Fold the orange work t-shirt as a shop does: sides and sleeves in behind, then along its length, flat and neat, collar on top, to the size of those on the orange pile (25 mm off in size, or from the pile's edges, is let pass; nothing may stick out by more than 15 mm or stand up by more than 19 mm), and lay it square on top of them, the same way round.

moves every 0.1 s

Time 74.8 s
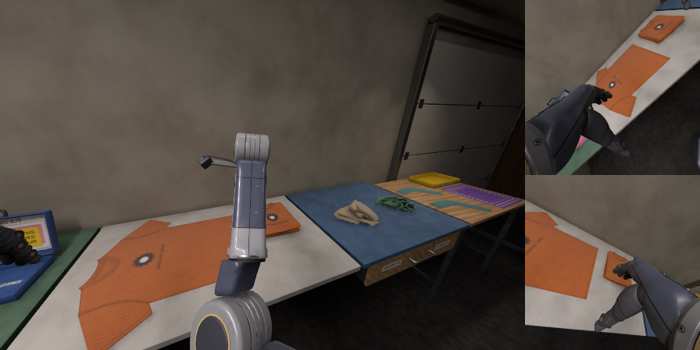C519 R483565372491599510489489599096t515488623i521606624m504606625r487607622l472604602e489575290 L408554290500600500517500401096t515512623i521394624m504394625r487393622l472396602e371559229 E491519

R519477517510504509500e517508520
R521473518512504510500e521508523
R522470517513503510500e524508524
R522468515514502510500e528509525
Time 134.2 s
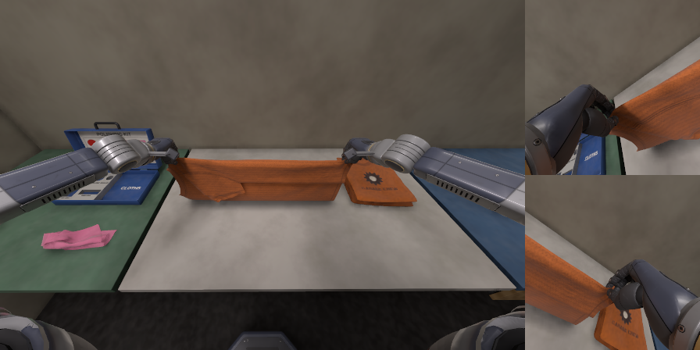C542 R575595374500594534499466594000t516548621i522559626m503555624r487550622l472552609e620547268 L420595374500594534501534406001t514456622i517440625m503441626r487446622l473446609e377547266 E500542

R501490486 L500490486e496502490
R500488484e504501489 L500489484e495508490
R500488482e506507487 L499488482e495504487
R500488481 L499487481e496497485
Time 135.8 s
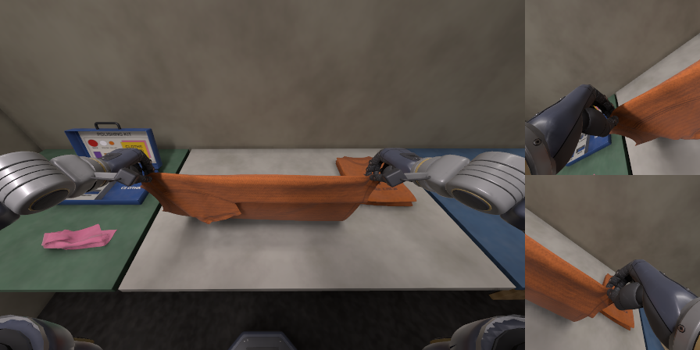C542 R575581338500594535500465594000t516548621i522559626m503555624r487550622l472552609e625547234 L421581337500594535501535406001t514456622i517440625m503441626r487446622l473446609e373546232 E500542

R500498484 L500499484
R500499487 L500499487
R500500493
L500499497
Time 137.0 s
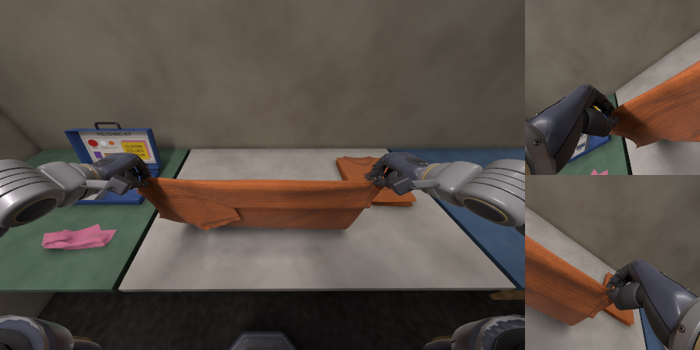C542 R575581334500594535500465594000t516548621i522559626m503555624r487550622l472552609e624548229 L421581333500594535501535406001t514456622i517440625m503441626r487446622l473446609e372554228 E500542

hold
hold
B499500500
B492500500
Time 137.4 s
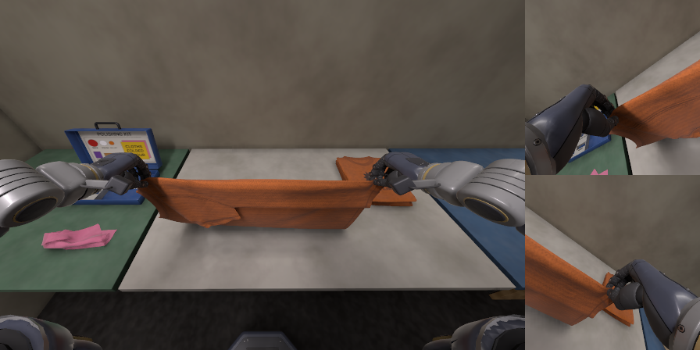C542 R575581334500594535500465594000t516548621i522559626m503555624r487550622l472552609e624548229 L421581333500594535501535406001t514456622i517440625m503441626r487446622l473446609e372555229 E500542

B479500500
B464500501
B453500501
B445500501
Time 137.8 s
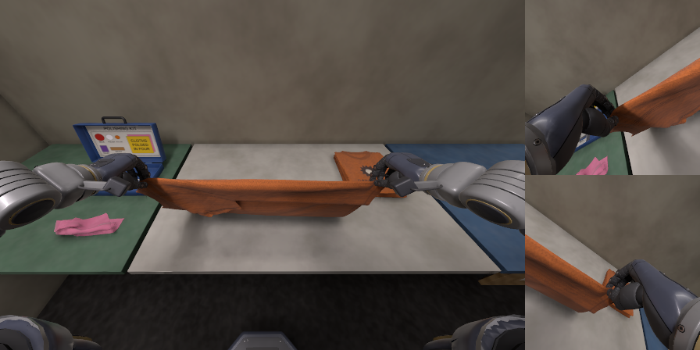C542 R575581332500594535500465594000t516548621i522559626m503555624r487550622l472552609e624548230 L421581331500594535501535406001t514456622i517440625m503441626r487446622l473446609e373555230 E500542

B440500501
B440500501
B444500501
B451500501
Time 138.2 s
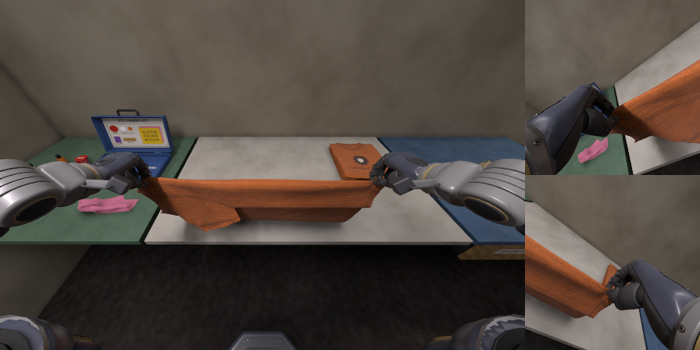C542 R575581334500594535500465594000t516548621i522559626m503555624r487550622l472552609e624548233 L421581333500594535501535406001t514456622i517440625m503441626r487446622l473446609e372555233 E500542

B461500501
B473500500
B487500500
hold
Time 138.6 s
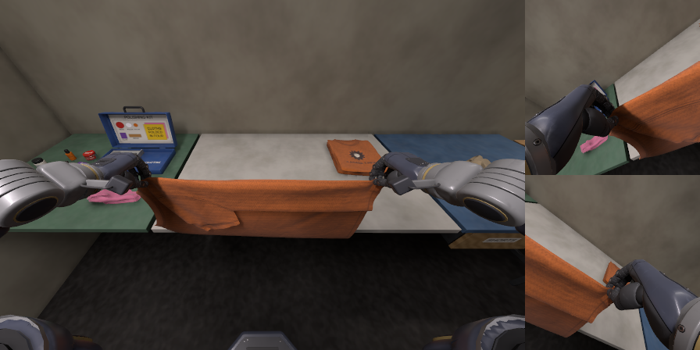C541 R575580334500594535500465594000t516548621i521559626m503555624r487550622l472552609e624548231 L421580333500594535501535406001t514456622i517440625m503441626r487446622l473446609e372555231 E500542

hold
hold
Ri498474488
hold
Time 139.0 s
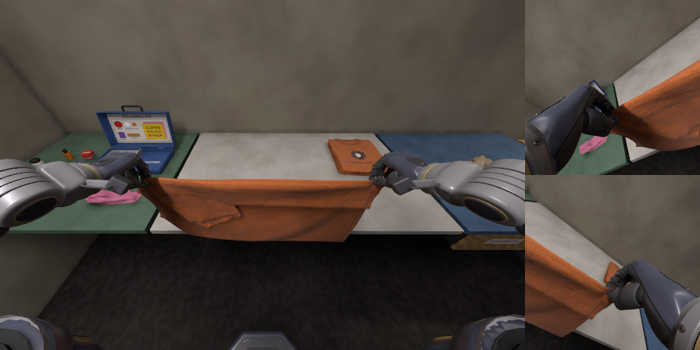C542 R575581333500594534500466594000t516548621i522559626m503555624r487550622l472552609e624548228 L421581332500594534501534406001t514456622i517440625m503441626r487446622l473446609e372555228 E500542

hold
hold
hold
hold
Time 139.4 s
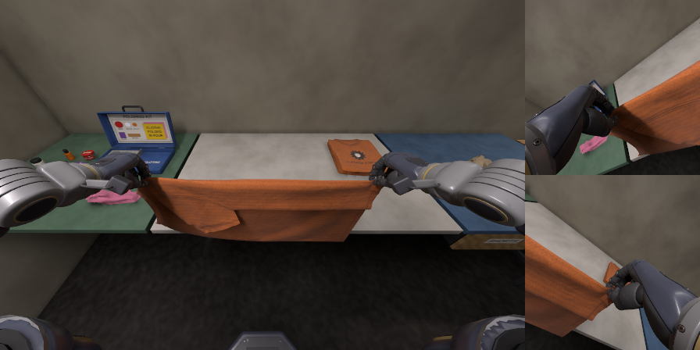C542 R575581334500594535500465594000t516548621i522559626m504555624r487550622l472552609e624548229 L421581333500594535501535406001t514456622i517440625m503441626r487446622l473446609e372555229 E500542

hold
hold
hold
hold
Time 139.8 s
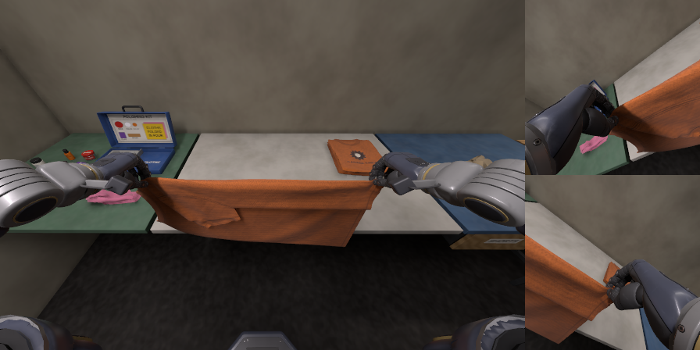C542 R575581334500594535500465594000t516548621i522559626m504555624r487550622l472552609e624548229 L421581333500594535501535406001t514456622i517440625m503441626r487446622l473446609e372555229 E500542

hold
hold
hold
hold
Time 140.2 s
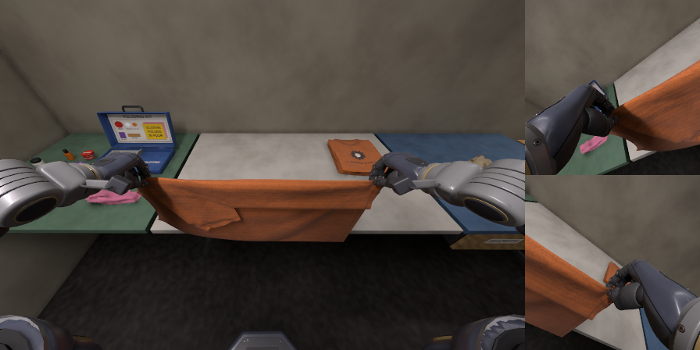C542 R575581334500594535500465594000t516548621i522559626m504555625r487550622l472552609e624548229 L421581333500594535501535406001t514456622i517440625m503441626r487446622l473446609e372555229 E500542

hold
hold
hold
hold
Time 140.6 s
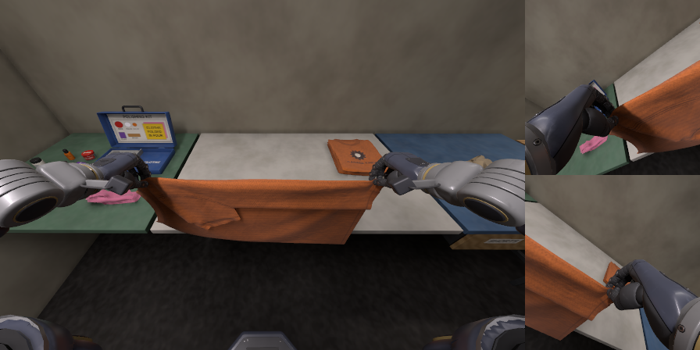C542 R575581334500594535500465594000t516548621i522559626m504555625r487550622l472552609e624548229 L421581333500594535501535406001t514456622i517440625m503441626r487446622l473446609e372555229 E500542

hold
hold
hold
hold
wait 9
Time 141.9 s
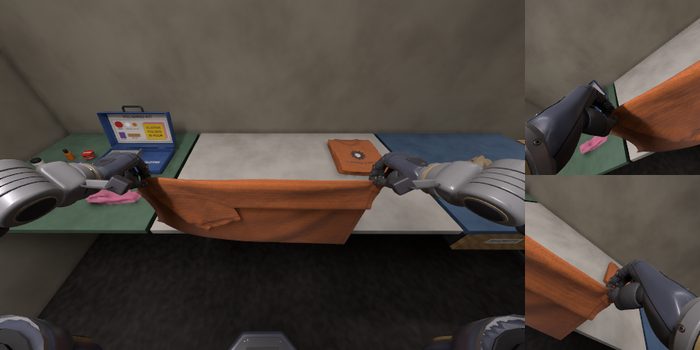C542 R575581334500594535500465594000t516548621i522559626m504555624r487550622l472552609e624548229 L421581333500594535501535406001t514456622i517440625m503441626r487446622l473446609e372555229 E500542

R500496498 L500496498
R500493497501500500500 L500493498501500500500
R500490497 L500490497
R500489497502500500500 L500488496502500500500
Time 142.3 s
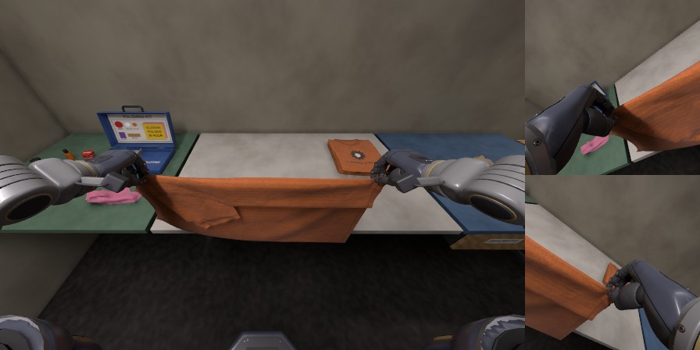C542 R575578333500593536500464593000t516548621i522559626m504555625r487550622l472552609e624547228 L421578332500593536501536407001t514456622i517440625m503441626r487446622l473446609e372554228 E500542

R501487497 L500487496
R500486496502500500500 L500486497502500500500
R500484496502500500500e500503499 L500485497
R500483496502500500500e503511501 L500484496502500500500
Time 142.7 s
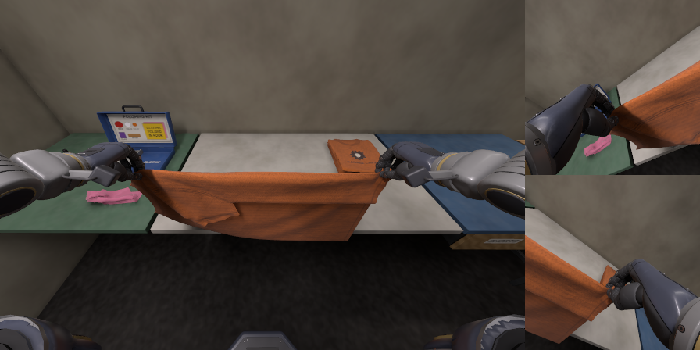C542 R575572332500592538500462592000t516548621i522559626m504555625r487550622l472552609e624547227 L421572331500593538501538407001t514456622i517440625m503441626r487446622l473446609e373552227 E500542

R500482496502500500500e503515505 L500482496502500500500e499500501
R500482496502500500500e504515507 L500481496502500500500e498508505
R500481496502500500500e503514508 L500480496502500500500e496511508
R500480496502500500500e503513509 L500480495503500500500e497512510
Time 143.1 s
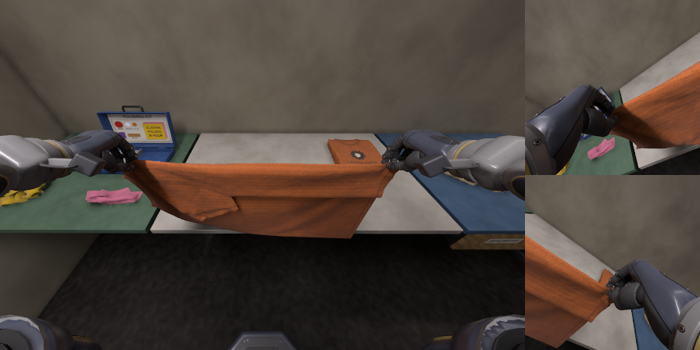C542 R575564331500591541500459591000t516548621i522559626m504555625r487550622l472552609e625553229 L421563330500591541501541409001t514456622i517440625m503441626r487446622l473446609e372554229 E500542

R500480496503499500500e503512511 L500480495e499512512
R500480495e502510511 L500480495502500500500e498509513
R500480495502500500500e502504508 L500480496502500500500
R500480495503500500500e499495503 L500480496503500500500
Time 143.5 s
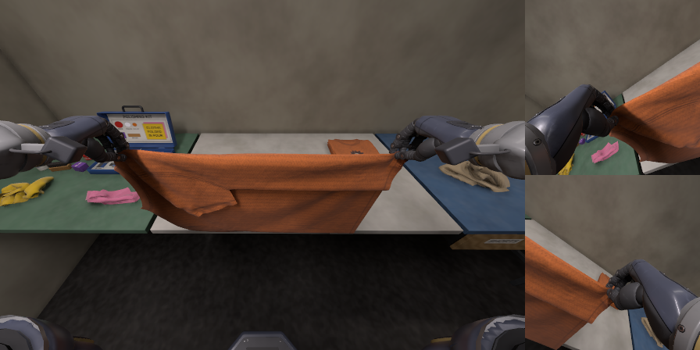C542 R575556330499590544499456590000t516548621i522559626m504555625r487550622l472552609e626557234 L421556329500590543501543410001t514456622i517440625m503441626r487446622l473446609e372558233 E500542

R501481495503500500500 L500481495
R501481495 L500481495502499500500
R500482496502500500500e501499507 L500482496503499500500
R500483497502500500500e502504512 L500483496
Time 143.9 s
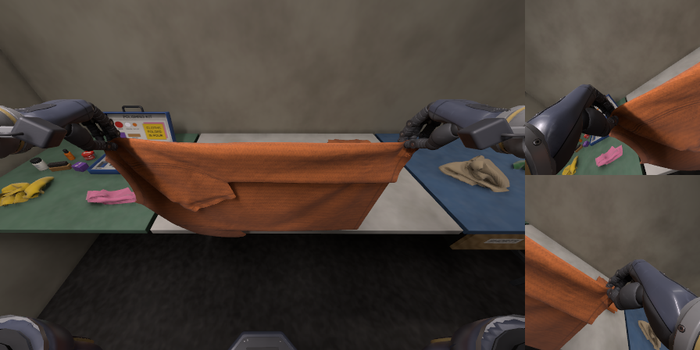C542 R575548328499588547499453588000t516548621i522559626m504555625r487550622l472552609e626555235 L421548328499588547501547412001t514456622i517440625m503441626r487446622l473446609e372554233 E500542

R500484497502500500500e501501510 L500484496502500500500e500497504
R500485496502500500500 L500485496e499500507
R500487496502500500500 L500487496502500500500e499502508
R500488496 L500488497e499501509
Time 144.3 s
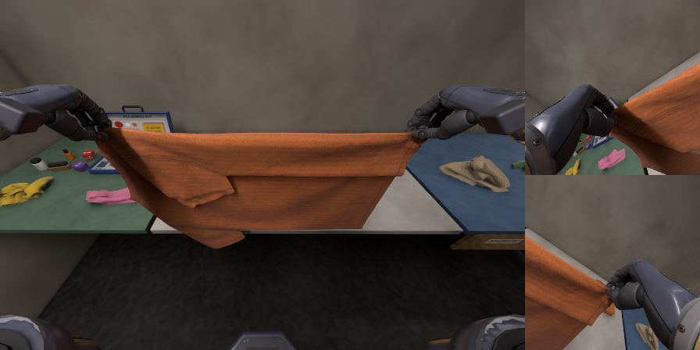C542 R575541327499587549499451587000t516548621i522559626m504555625r487550622l472552609e626554237 L421541326499587549501549413001t514456622i517440625m503441626r487446622l473446609e372554235 E500542

R500490497501500500500 L500490497501500500500
R500492498 L500492498
R500495498501500500500 L500495498
hold
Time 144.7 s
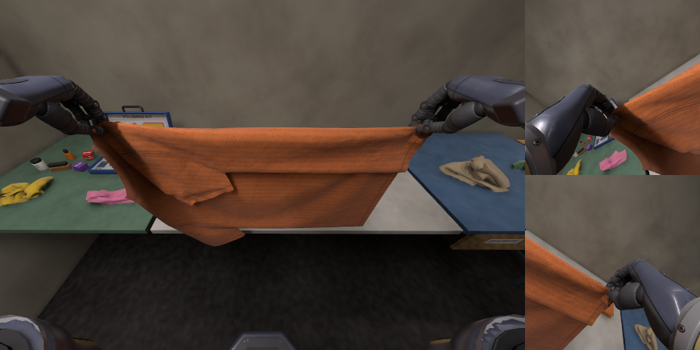C542 R575539327499586550499450586000t516548621i522559626m504555625r487550622l472552609e626553237 L421539326499587550501550413001t514456622i517440625m503441626r487446622l473446609e372553237 E500542

hold
hold
hold
hold
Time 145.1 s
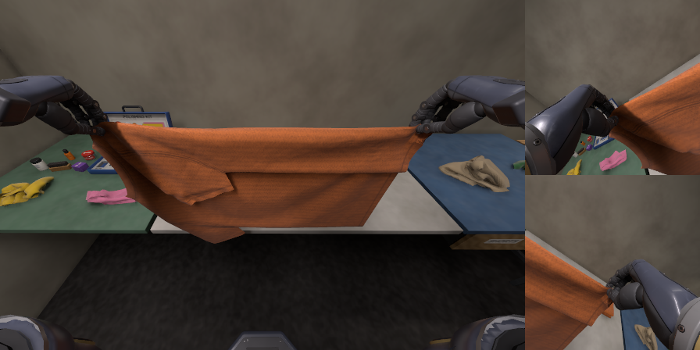C542 R575539327499586550499450586000t516548621i522559626m504555625r487550622l472552609e626553237 L421539326499587550501550413001t514456622i517440625m503441626r487446622l473446609e372553237 E500542

R501500498
hold
hold
hold
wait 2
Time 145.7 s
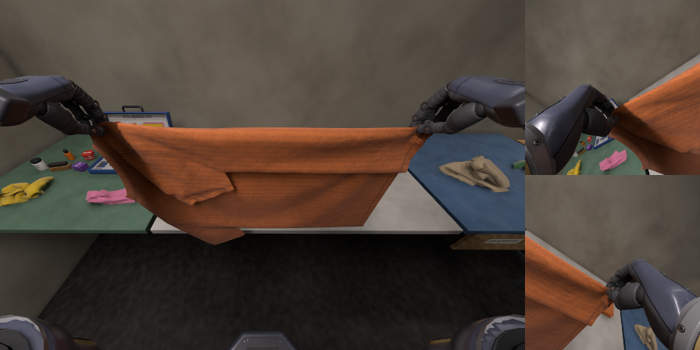C542 R575539327499586550499450586000t516548621i522559626m504555625r487550622l472552609e626553237 L421539326499587550501550413001t514456622i517440625m503441626r487446622l473446609e372553237 E500542

R500503499 L500503499
R500507499 L500507499
R500510498 L500510498
R500511498 L500511498
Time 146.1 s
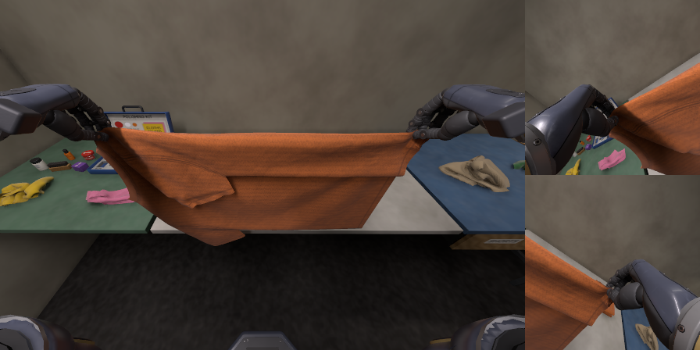C542 R575542327499586550499450586000t516548621i522559626m504555625r487550622l472552609e626555237 L421542326499587550501550413001t514456622i517440625m503441626r487446622l473446609e371555237 E500542

R500513498 L499513499
R501515499 L499515499
R500517499 L500517499
R500518499e500507499 L500518499e500514493
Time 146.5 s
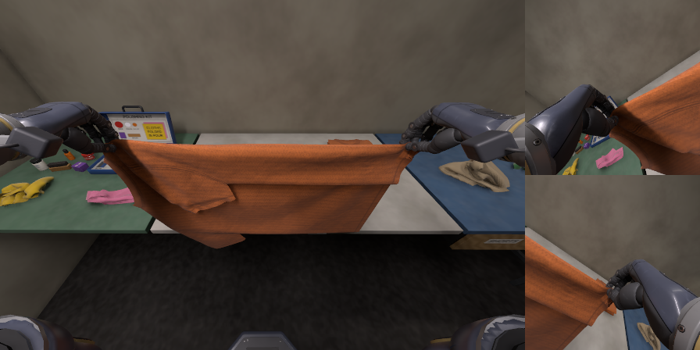C542 R575548327499586550499450586000t516548621i522559626m504555625r487550622l472552609e626561236 L421548326499587550501550413001t514456622i517440625m503441626r487446622l473446609e371561236 E500542

R500520499 L500520498e501515493
R500521499e499524500 L499521498e501517492
R500522499e498531506 L500522499e501520494
R501523499e497527504 L500523500e504526500
